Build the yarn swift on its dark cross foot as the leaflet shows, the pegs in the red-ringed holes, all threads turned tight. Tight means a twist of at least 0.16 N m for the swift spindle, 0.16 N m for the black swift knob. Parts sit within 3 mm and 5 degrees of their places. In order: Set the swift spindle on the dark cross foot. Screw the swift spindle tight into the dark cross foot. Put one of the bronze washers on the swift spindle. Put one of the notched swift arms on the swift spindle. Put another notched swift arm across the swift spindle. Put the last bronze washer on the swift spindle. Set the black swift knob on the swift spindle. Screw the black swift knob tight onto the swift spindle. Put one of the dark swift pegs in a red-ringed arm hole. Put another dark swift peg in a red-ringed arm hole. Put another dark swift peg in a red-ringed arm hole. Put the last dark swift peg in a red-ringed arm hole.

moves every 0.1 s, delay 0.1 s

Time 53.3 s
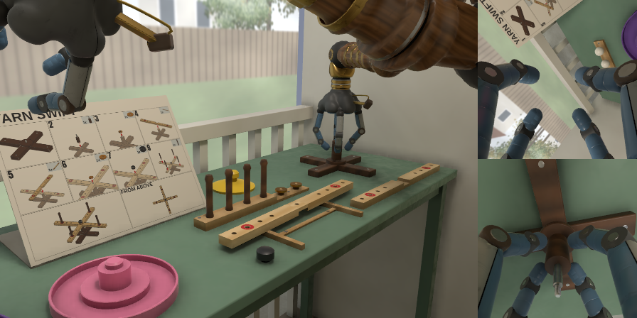C515 R579576581500600500400500500045t500468679i532500679m500532679r468500679e598497478 L434506378436558551554581475070t500545679i545500679m500455679r455500679e573499370

R501499499500451500500
R501499498500452500500
R500498498501452500500
R500498499501451500500
R500499499500459500500
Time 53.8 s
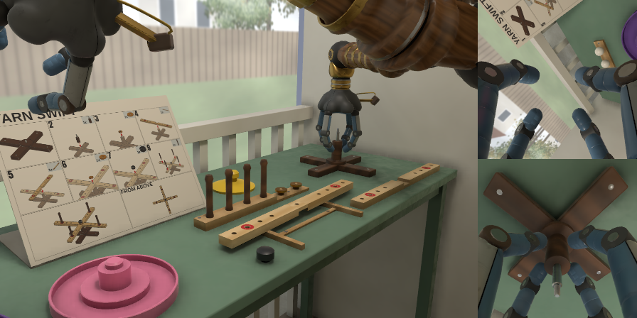C515 R579576581500600500441500420045t500468679i532500679m500532679r468500679e601497479 L434506378436558551554581475070t500545679i545500679m500455679r455500679e573499370

R500499499500478500500
hold
hold
Rt500501500i498500500m500499500r503500500
Rt500504500i495500500m500495500r506500500
Ri495500500
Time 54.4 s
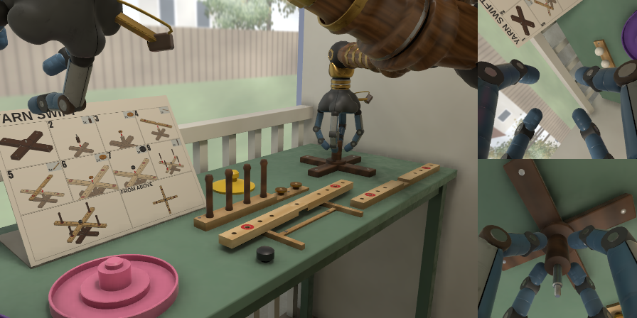C515 R579576581500600500457500410044t500469679i531500679m500532679r469500679e602497479 L434506378436558551554581475070t500545679i545500679m500455679r455500679e573499370

Rt500504500i495500500m500495500r506500499
Rt500504500i494500500m500495500r506500499
Rt500504500i494500500m500495500r506500500
Rt500504500i494500500m500495500r500499500
Rt500504500i499500499m500498499r499500499
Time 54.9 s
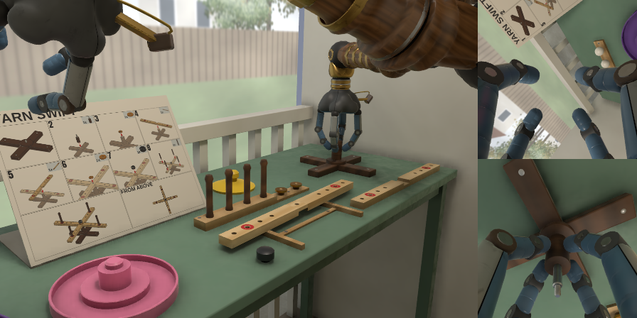C515 R579576581500600500457500410030t500475679i524500680m500525679r476500680e602497479 L434506378436558551554581475070t500545679i545500679m500455679r455500679e573499370

Rt500501499i495500497m500496498r505500498
Rt500505497i489500494m500490495r513500495
Rt500509495i483500492m500485492r518500492
Rt500508496i484500493m500486493r515500493
R500498499500501500500i486500493m500488494r514500493
R500498499500517500500
R500498499500536500500
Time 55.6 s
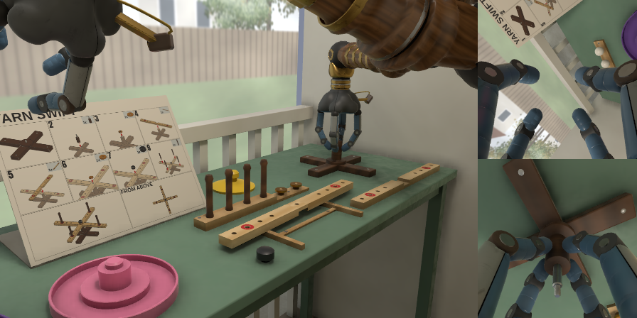C515 R579576581500600500453500411027t500477678i523499679m501523679r477500679e602497479 L434506378436558551554581475070t500545679i545500679m500455679r455500679e573499370

R500498499500546500500i485501493m499487494
R500498499500549500500t500509496i483501492m499485493r516500492e491499499
R500498499500549500500t500511494i481501490m499483491r519500490
R500498499500549500500
R500498499500549500500
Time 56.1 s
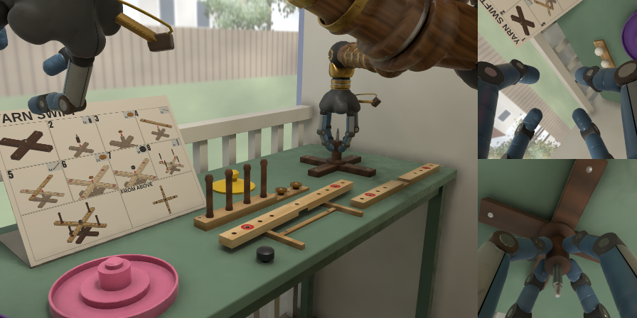C515 R579576581500600500402500480026t500477678i523499679m501523679r478500679e598497479 L434506378436558551554581475070t500545679i545500679m500455679r455500679e573500370

R500498499500549500500
R500498498500549500500
R500498498500549500500
R500498499500549500500
R500498499500549500500e489496500
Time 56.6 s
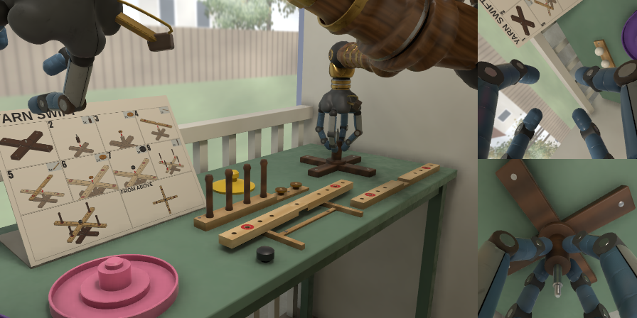C515 R579576581500600500426500567026t500477678i523499679m501523679r478500679e595497478 L434506378436558551554581475070t500545679i545500679m500455679r455500679e573500370

R500498499500549500500
R500498499500549500500
R500498499500549500500
R500498499500548500500
R500498499500548500500
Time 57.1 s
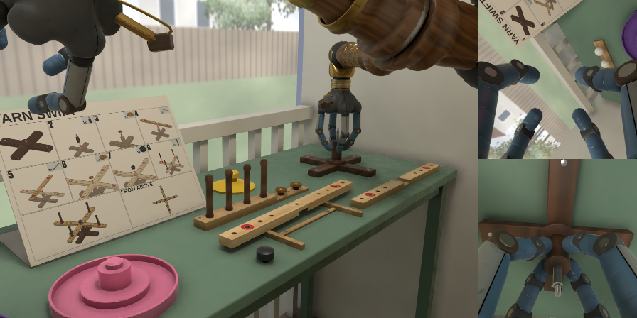C515 R580576581500600500510500599026t500477678i523499679m501523679r478500679e590495478 L434506378436558551554581475070t500545679i545500679m500455679r455500679e573499370

R500498499500549500500
R500498499500550500500e485495500
R500498499500551500500
R500498499500552500500
R500498499500551500500
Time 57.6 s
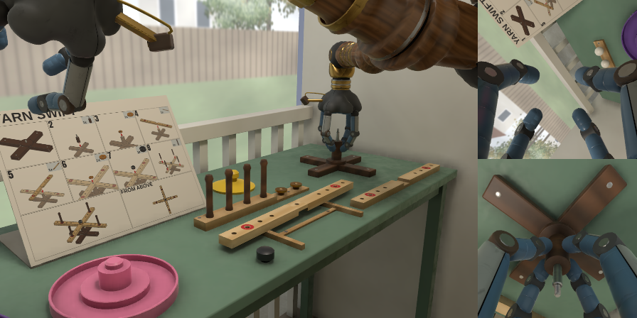C515 R579576581500600500587500549026t500477678i523499679m501523678r478500679e583493478 L434506378436558551554581475070t500545679i545500679m500455679r455500679e573499370

R500498499500551500500i481502490m498483491r518499491
R500498499500551500500
R500498499500551500500e480491502
R500498499500551500500
R500498499500552499500
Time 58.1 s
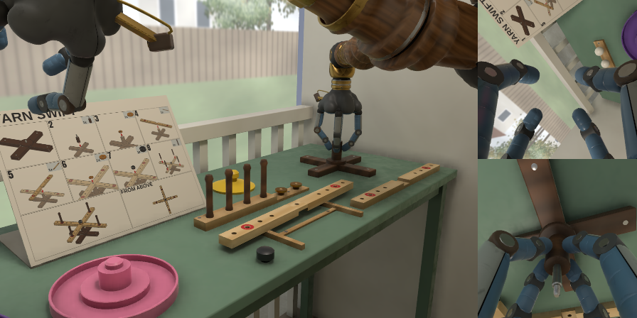C515 R579576581499600500589501455026t500477678i523500679m500523679r477500679e574489478 L434506378436558551554581475070t500545679i545500679m500455679r455500679e573500370

R500498499500553499500
R500498499500554500500
R500498499500553500500
R500498499500535500500
R500498499500513499500
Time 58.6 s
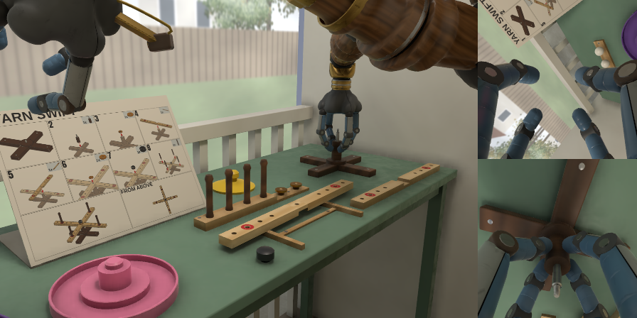C515 R579577581499600500512500401026t500477678i523500679m500523679r477500679e564483480 L434506378436558551554581475070t500545679i545500679m500455679r455500679e573500370

R500498499500502499500
hold
Rt500509496i484501492m499486493r516500492
Rt500504498i493500497m500494497r507500497
Rt500499500i501500500m500501500r499500500
hold
Rt500498500i501500500m500501500r498500500
Rt500498499i502500499m500502499
Rt500496499i504500499m500504499r495500499
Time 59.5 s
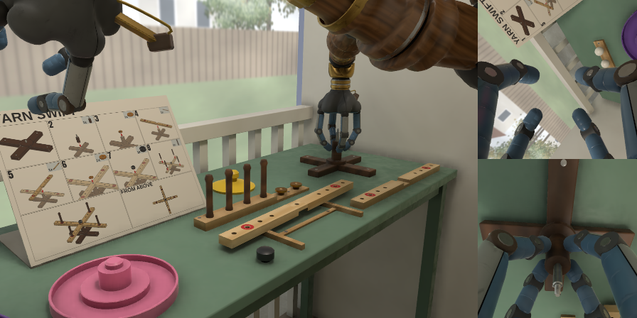C515 R579576581500600500507500400031t500474678i526500680m500525679r475500679e564483480 L434506378436558551554581475070t500545679i545500679m500455679r455500679e573500370

Rt500494500i508500499m500507499r493500499
Rt500495501i506500500m500506501
hold
R501499499500499500500
R501499499500482500500
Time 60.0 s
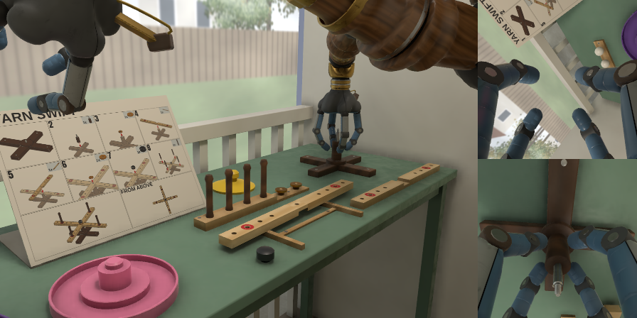C515 R579576581500600500508500400044t500469678i532500679m500532679r468500678e564483480 L434506378436558551554581475070t500545679i545500679m500455679r455500679e573500370

R501499499500460500500
R501499498500448500500
R501499499501446501500
R500499499501446501500
R500499499500447500500
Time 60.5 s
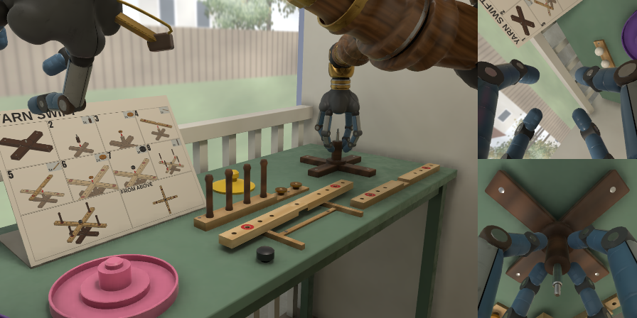C515 R579576581500600500584500445044t500468679i532500679m500532679r468500678e574489478 L434506378436558551554581475070t500545679i545500679m500455679r455500679e573500370

R501499499500448500500
R501500499500448501500
R501499499500448501500
R500499499500449501500
R500499499500450501500e510503501
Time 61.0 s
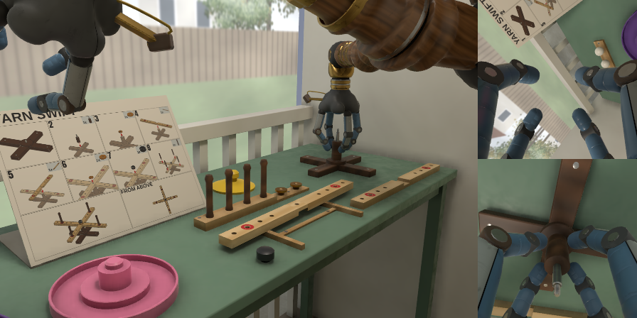C515 R579576581500600500591500541044t500468679i532500679m500532679r468500678e584493478 L434506378436558551554581475070t500545679i545500679m500455679r455500679e573500370

R500499499501449500500
R501499499501449500500
R501499498500451500500
R500498499500451500500
R500499499500451500500
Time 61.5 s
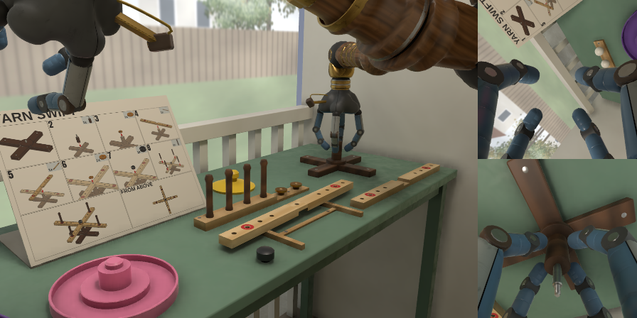C515 R579576581500600500519500598044t500468679i532500679m500532679r468500678e590496477 L434506378436558551554581475070t500545679i545500679m500455679r455500679e573500370

R500499499500452501500
R501499499500452500500
R501499499500451500500
R500499499500451500500
R500499499500451500500
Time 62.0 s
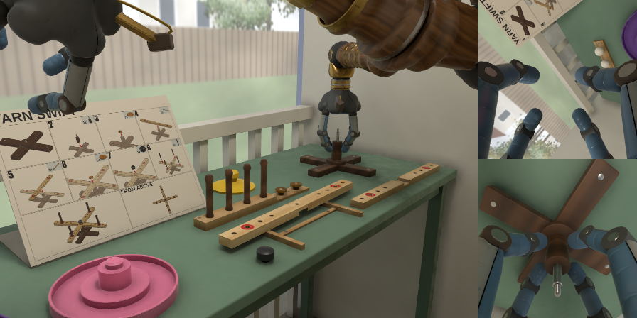C515 R580576581500600500432500573044t500468679i532500679m500532679r468500678e595496478 L434506378436558551554581475070t500545679i545500679m500455679r455500679e573500370

R500498499500451500500e503500501
R500498498501452500500
R500499498501452500500
R501499499500451500500
R501499499500451500500
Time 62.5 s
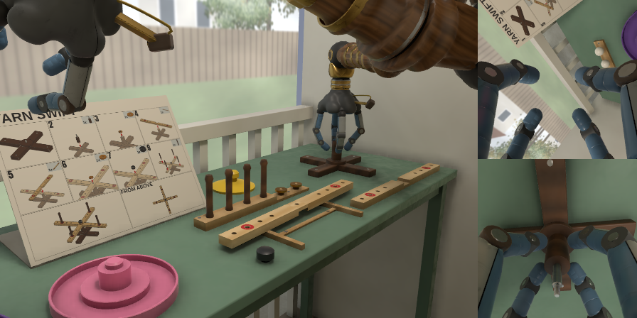C515 R579576581500600500401500489044t500468679i532500679m500532679r468500678e598497479 L434506378436558551554581475070t500545679i545500679m500455679r455500679e573500370

R500499499500451500500
R500499498500451500500
R500498499500452500500
R501499499501454500500
R500499499501470501500
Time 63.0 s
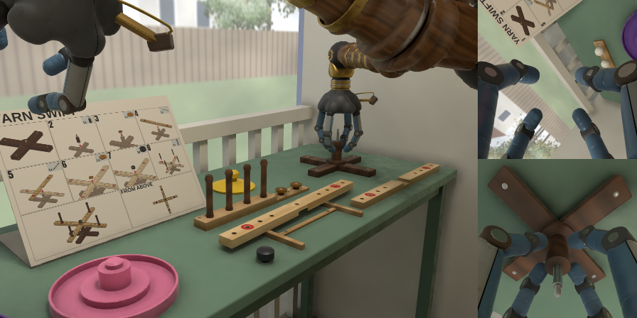C515 R580576581500600500449500414044t500468679i532500679m500532679r468500678e602497479 L434506378436558551554581475070t500545679i545500679m500455679r455500679e573500370

R500499498500489501500
hold
hold
Rt500502500i498500500m500497500r501500500
Rt500504500i495500500m500494500r504500500
Rt500504500
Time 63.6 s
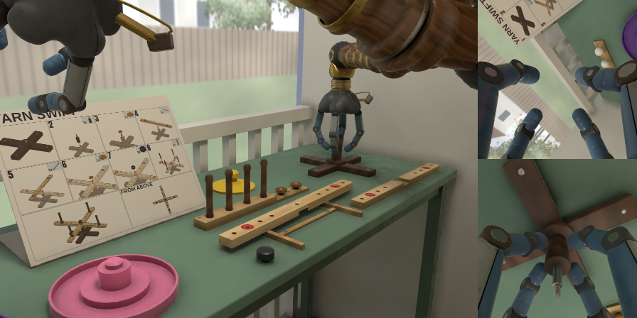C515 R579577581499600500457500409042t500470679i531500679m500531679r468500678e602498479 L434506378436558551554581475070t500545679i545500679m500455679r455500679e573500370

Rt500504501i495500500m500494500r504500501
Rt500504501i495500500m500494500r504500501
Rt500505500i495500500m500494500r505500500
Rt500506499i495500499m500498499r506500499
Rt500501500i499500500m500499499r506500500
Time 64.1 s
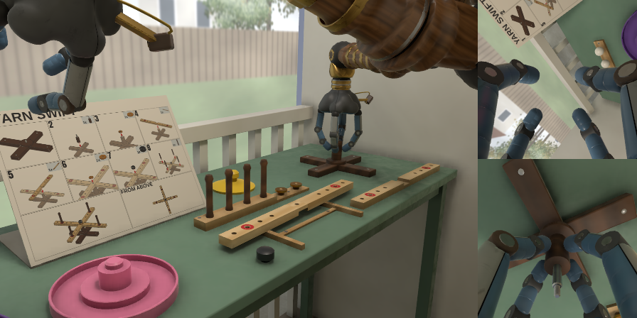C515 R579576581499600500457500410029t500476680i525500679m500524680r475500679e602498479 L434506378436558551554581475070t500545679i545500679m500455679r455500679e573500370

Rt500505497i494500497m500492496r506500497
Rt500514493i481500490m500478489r518500490
Rt500519490i474500485m500471484r525500485
Rr524500486
R500498499500502500500t500517490m500473485
R500498499500518500500
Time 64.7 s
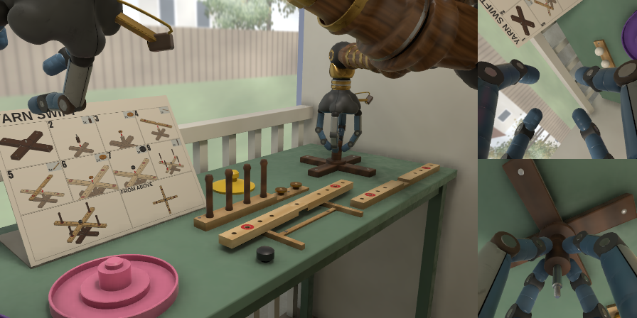C515 R579577581499600500456500410026t500477679i523500679m500523679r477500679e602498479 L434506378436558551554581475070t500545679i545500679m500455679r455500679e573500370

R500498499500537500500m500473484r524500485
R500498499500547500500t500520489i472500483m500470482r527500483
R500498499500548500500t500522487i469500480m500466479r531500480
R500498499500548500500t500524486i467501479m499464477r532500479e490498499
R500498499500548500500i467501478
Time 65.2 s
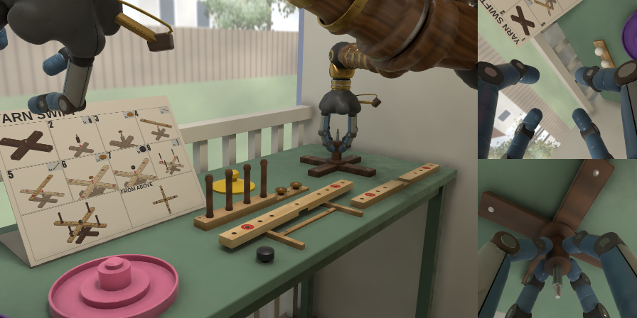C515 R579577581499600500404499471025t500478679i523500678m501523679r478500678e599497479 L434506378436558551554581475070t500545679i545500679m500455679r455500679e573500370

R500498499500548500500
R500498499500548500500
R500498499500548500500
R500498499500548500500
R500498499500548500500
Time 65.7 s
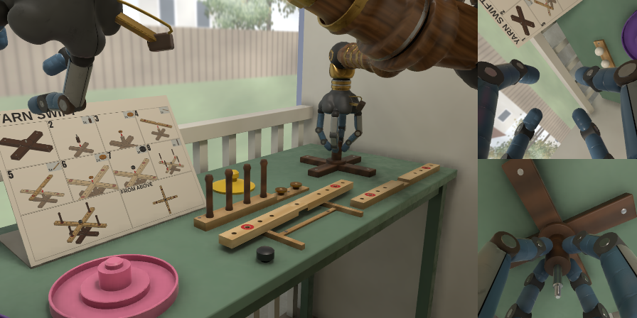C515 R579577581499600500419499559025t500478679i523500678m501522679r478500678e596497478 L434506378436558551554581475070t500545679i545500679m500455679r455500679e573500370

R500497499500549500500
R500497499500550500500
R500498499500550500500
R500498499500550500500e487495501
R500497499500550501500
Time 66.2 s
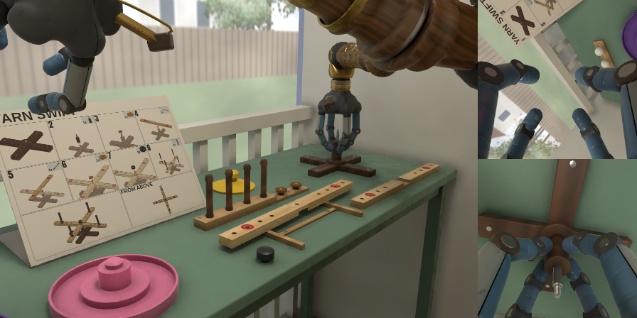C515 R579577581500600500501500600025t500478679i523500678m500522679r478500678e591496477 L434506378436558551554581475070t500545679i545500679m500455679r455500679e573499370

R500497499500550500500
R500498499500550500500
R500498499500550500500
R500497499500551501500
R500497499500551500500
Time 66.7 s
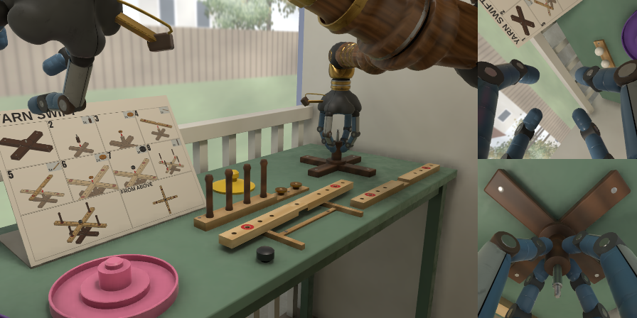C515 R579577581500600500583500556025t500478679i523500678m500522679r478500678e586494477 L434506378436558551554581475070t500545679i545500679m500455679r455500679e573499370

R500497499500550500500e482494501
R500497499500550500500
R500497499500550500500
R500497499500547500500
R500498499500540500500
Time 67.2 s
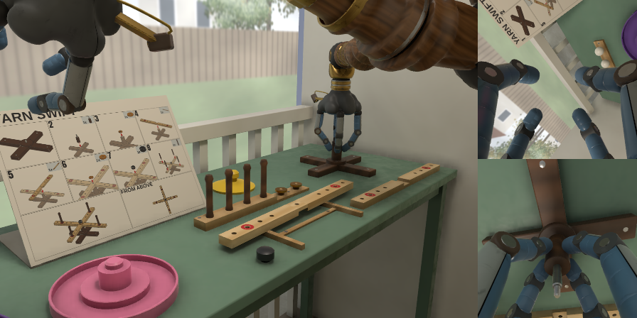C515 R579577581500600500594500466025t500478679i523499678m501522679r478500678e577491478 L434506378436558551554581475070t500545679i545500679m500455679r455500679e573500370

R500497499500534500500
R501497499500532500500i467503479m497465478r532498479
R501498499500533500500
R501497499500533500500i466506478m494465478r531495479
R501497499500527500500i467508478m492466477r531493479
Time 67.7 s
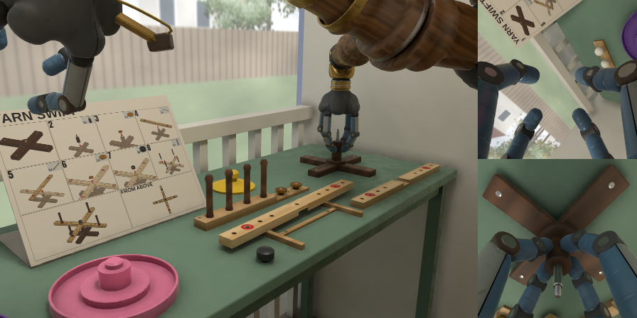C515 R579577581499600500556500417024t500478679i523495678m506522679r479505678e571487479 L434506378436558551554581475070t500545679i545500679m500455679r455500679e573500370

R501497499500514499500
Rt501523486i468512479m489466478r531488479
hold
Rt501523486i468514479m487466478r531486479
Rt500513493i481507489m495480489r519493489
Rt500501499i498501499m499498499r502499499
Rt500499500i501500500m500501500r499500500
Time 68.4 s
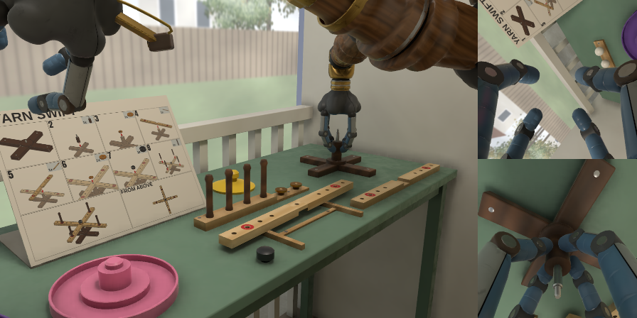C515 R579577581500600500546500411025t500477679i522494678m507522679r478507678e570486479 L434506378436558551554581475070t500545679i545500679m500455679r455500679e573500370

Rt500499500i501501500m500501500r499500500
Rt500499499i502501499m500502499r499500499
Rt500498499i502501499m500502499r499500499
Rt500493500i509502500m497509500r492497500
Rt500491500i509504501m495509500r490495500
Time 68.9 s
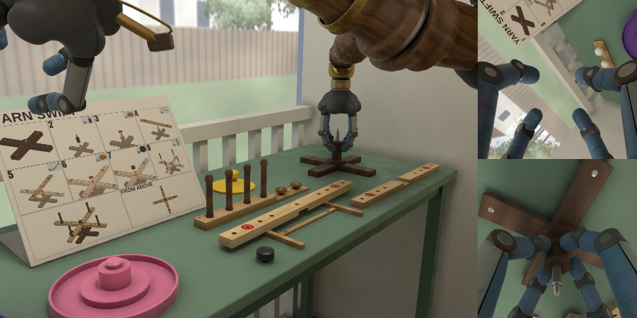C515 R580576581500600500546500411034t500473678i526495678m506526678r474506678e569486479 L434506378436558551554581475070t500545679i545500679m500455679r455500679e573500370

Rt500494500i507504501r492495500
Ri503503501m497504501r496497501
hold
Ri501501500m498501500r500499500
R500499499
hold
Rr500499500
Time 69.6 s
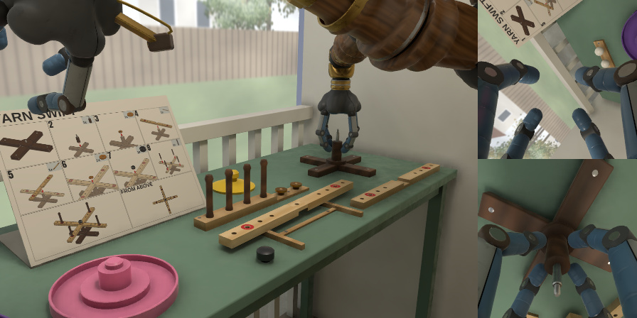C515 R579577581500600500546500411048t500467679i533499679m500534679r467501678e569486479 L434506378436558551554581475070t500545679i545500679m500455679r455500679e573500370

R500494499t500501500i498501500m500498500r501499500
R500483498t500504499i494501498m500494498r506500498
R500469498t500501500i499500500m500499500r501500500
R501456499t500499501i501500501r499500501
R497455494500497500500t500498501i503500501
R489467483500491500500
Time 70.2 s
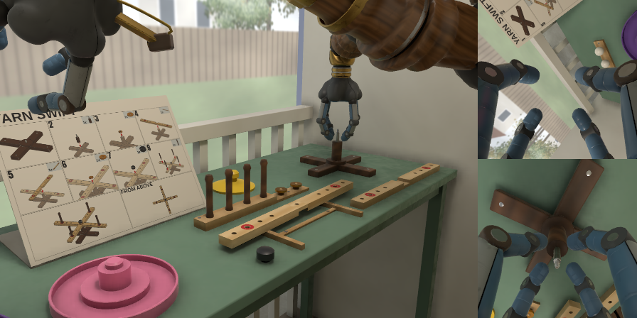C515 R579562581500600501546501411044t500468679i532500679m500532678r468500678e566486476 L434506378436558551554581475070t500545679i545500679m500455679r455500679e573500370

R482483474500486500500e497506476
R478497468499483500500e503510472
R477505466499482500500
R477509466499482500500
R477509466499481500500
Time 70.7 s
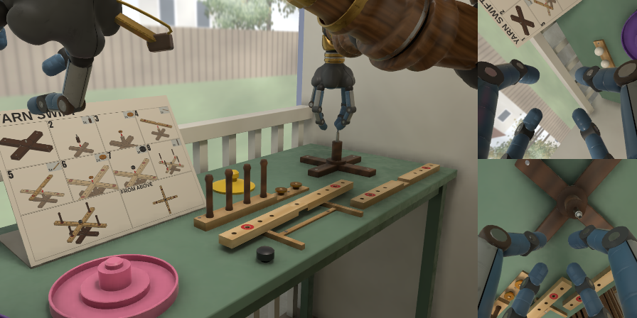C515 R568557566500600501569501428045t500467679i533500679m500532678r467500679e570492459 L434507378436558551554581475070t500545679i545500679m500455679r455500679e573500370

R477509466499481500500
R477509466499482500500
R477509466499482501500
R477509466499481501500
R477509466499481500500
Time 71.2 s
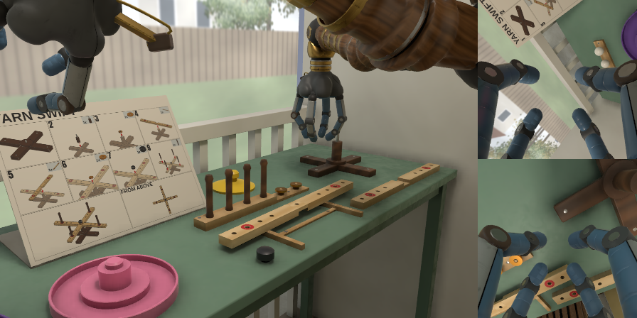C515 R555562548500600501590501456045t500467679i533500679m500532678r467500679e582499445 L434506378436558551554581475070t500545679i545500679m500455679r455500679e573500370

R477508466499482500500
R477509466499482500500
R477511466499481500500
R478513467499482500500
R483516473498486501500
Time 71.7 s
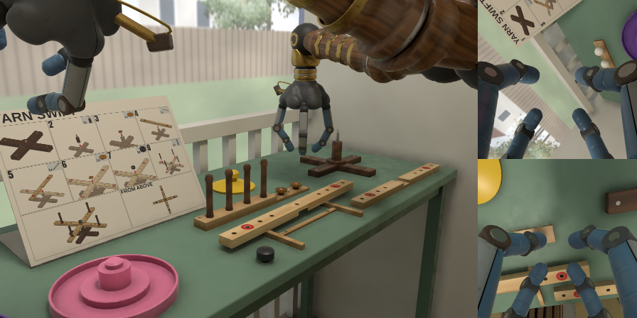C515 R542567531501600502600500490045t500467679i533500679m500532678r467500679e596503440 L434506378436558551554581475070t500545679i545500679m500455679r455500679e573500370

R491520483498492501500
R497517493499496501500
R500509498
hold
R501499499
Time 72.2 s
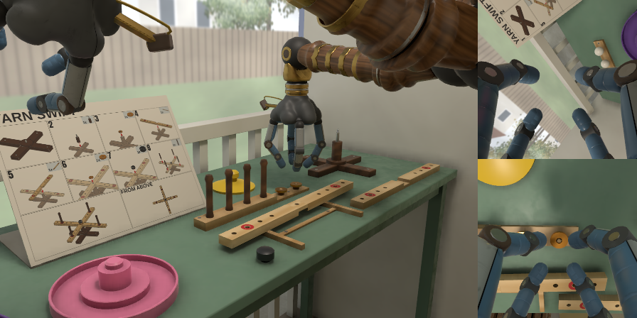C515 R538575525500600500600500502045t500467679i533500679m500532678r467500679e599504440 L434506378436558551554581475070t500545679i545500679m500455679r455500679e573500370

hold
hold
hold
R502500499
hold
hold
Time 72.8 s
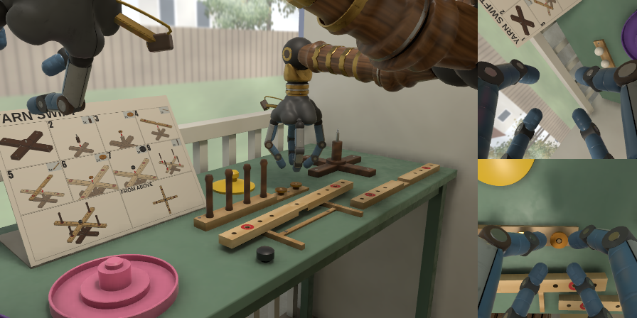C515 R538575525500600500600500502045t500467679i533500679m500532678r467500679e599504440 L434506378436558551554581475070t500545679i545500679m500455679r455500679e573500370

hold
R503508499
R505518498
R505524498
R502525499
R501522499
